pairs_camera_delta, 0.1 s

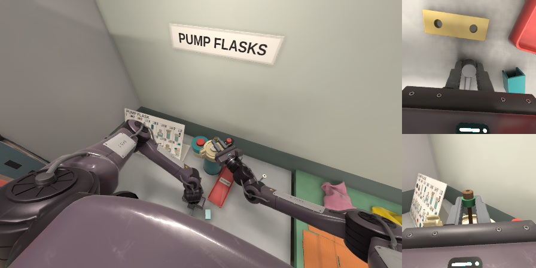R 77 37 684, -49 -67 56, 87 -38 31, 20. L -36 393 751, 0 64 77, 93 28 -23, 25. Camera 846, 0 -63 -77

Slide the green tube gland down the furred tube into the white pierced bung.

R: position x=+0 y=+0 z=+0 grip=-7 | L: position x=+0 y=+0 z=+0 grip=+19
